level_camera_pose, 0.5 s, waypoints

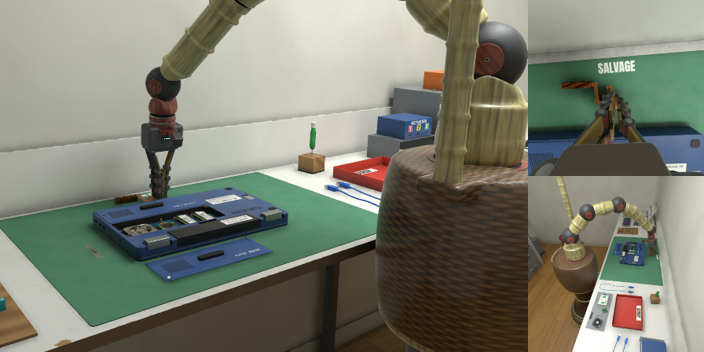R -253 422 1337, -7 99 9, 80 0 60, 3. Base. Camera 448, 1 27 96, 100 -2 0
R437605584493599509580500560003 B500500500

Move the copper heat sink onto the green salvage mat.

R437605584493599509580500560018
